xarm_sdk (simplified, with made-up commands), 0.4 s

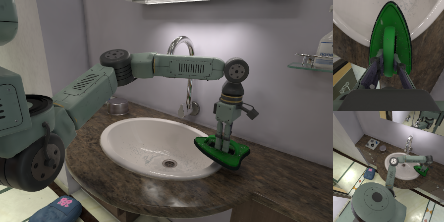R 730 -198 928, -1 0 -100, 100 1 -1, 20. Base. Camera 138 -419 1269, 73 58 -36, 63 -77 4
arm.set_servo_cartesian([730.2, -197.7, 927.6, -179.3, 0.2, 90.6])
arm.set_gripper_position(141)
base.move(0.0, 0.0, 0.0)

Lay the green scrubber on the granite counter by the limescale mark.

arm.set_servo_cartesian([742.0, -301.3, 926.6, -179.8, 0.2, 91.5])
arm.set_gripper_position(9)
base.move(0.0, -0.1, 0.0)
